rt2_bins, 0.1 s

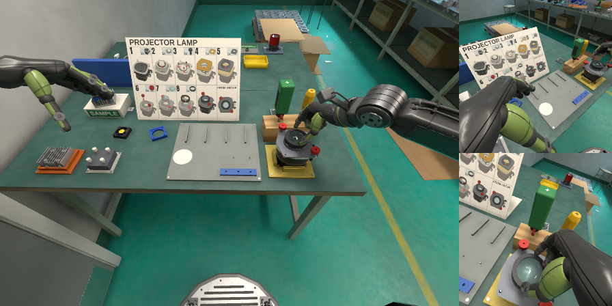R 511 -214 136, 1 36 -93, 100 -3 0, 35, tips 15 12 124, 15 81 125, 6 44 74, -10 40 66, -22 39 60. L 440 292 288, -21 -54 -82, -93 36 1, 96, tips 15 12 123, 21 -106 124, 4 -106 125, -13 -107 122, -28 -104 102. Base. Head -1 51. Camera 98 -1 553, 63 -1 -78, -2 -100 0

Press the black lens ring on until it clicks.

0 128 128 126 129 127 127 161 128 128 128 128 128 128 128 128 128 128 128 128 128 128 128 128 128 128 128 128 128 0 128 128 128 128 128 128 128 128 128 128 128 128 128 128 128 128 128 128 128 128
